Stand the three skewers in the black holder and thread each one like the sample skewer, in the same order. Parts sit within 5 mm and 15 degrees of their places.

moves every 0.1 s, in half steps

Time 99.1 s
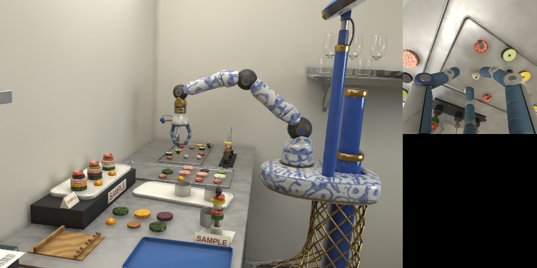C510 R472596698501600499518501598043t500471646i526514646m475515647e549515681

R430534514
R454522510499504504500
R479510504
hold
R498500500
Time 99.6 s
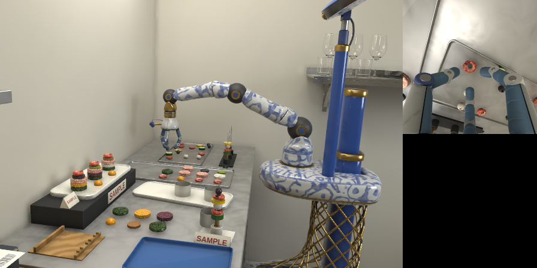C510 R461601700500600499521501598043t500471646i526514646m475515647e541529684

hold
hold
R500528500
R500556498
R500560498
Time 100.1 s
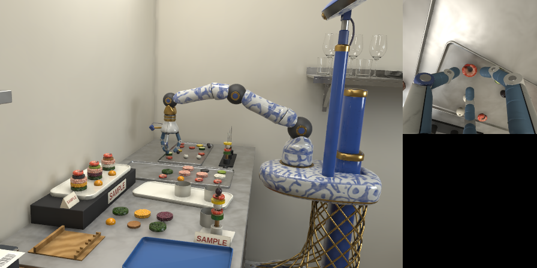C510 R461607700500600499521501598043t500471646i526514646m475515647e540530684

R502550500
R500526500
R500508500
R500502500
Rt500502500i498499500m502499500
Rt500505500i496498500m504498500
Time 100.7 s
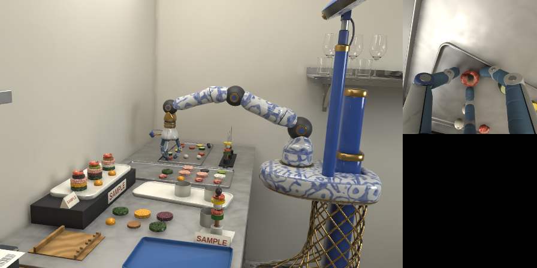C510 R461614700500600499521501598042t500471646i526514646m475514646e539532684

hold
Rt500505500i496498500m504498500
Rt500505500i497498500m503498500
Ri497498500m503498500
Rt500501500i500501500m499500500
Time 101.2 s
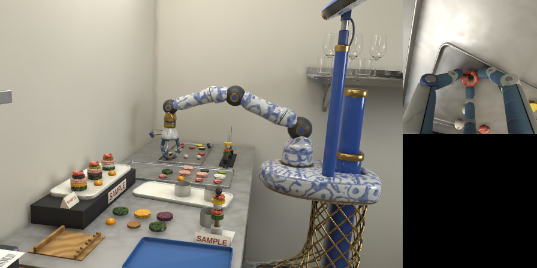C510 R461614700500600499521501598032t500477647i521512647m479512647e539532684

Rt500503498i496498498m504498498
Rt500505497i493496497m507496497
Rt500505498
hold
hold
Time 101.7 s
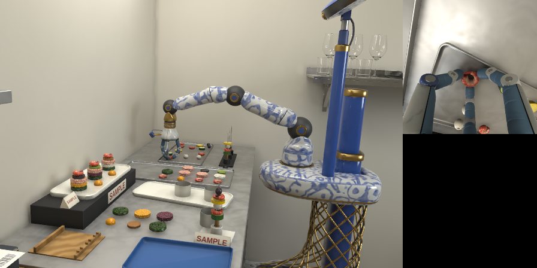C510 R461614700500600499521501598030t500478646i521512646m480512646e539532684

R502468500
R511436498
R536424494
R561430488
R578438485e567404490
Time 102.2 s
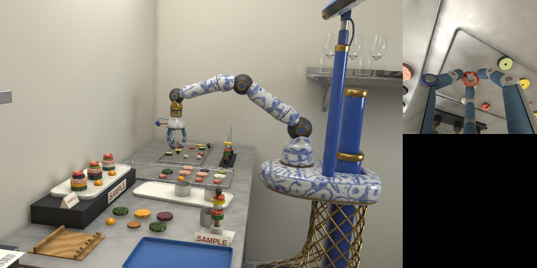C510 R470598698499600499521501598029t500478646i520512646m480512646e547518682

R584446484e573412491
R588450485e575422487
R588452483e577430487
R588452483
R588450483
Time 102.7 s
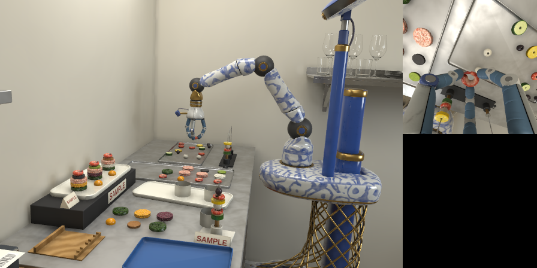C510 R492585694499600499521501598029t500478646i520512646m480512646e569496678

R588450483
R588452483
R588452485
R588450485
R588450483
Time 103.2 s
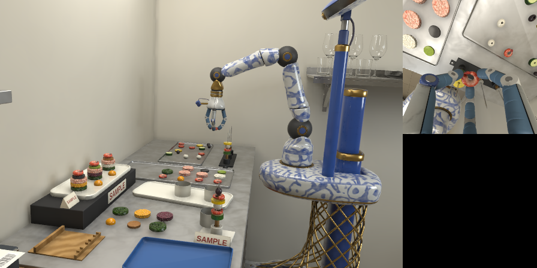C510 R518570689499600499521501598029t500478646i520512646m480512646e594484676

R584454482
R572462486
R554470491
R529482495
hold
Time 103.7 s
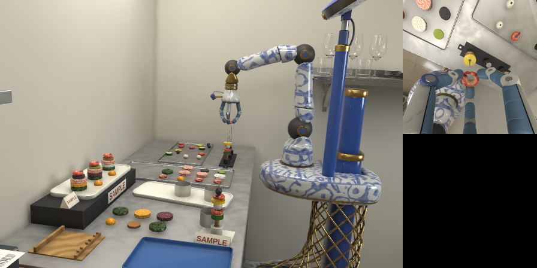C510 R533562686499600499521501598029t500478646i520512646m480511646e612482675

hold
hold
R500522500
R498546498
R498548498
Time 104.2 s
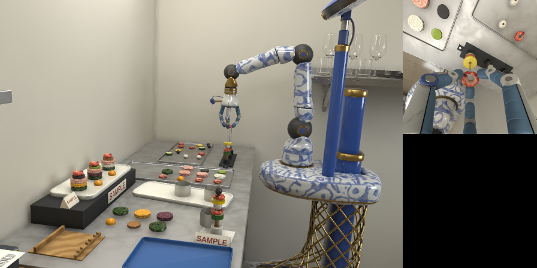C510 R533569686500600499521501598029t500478646i520512646m480511646e611482675

R500540500
R500540500
R500542500
R500550500
R502556500t500503499i496497499m504498499
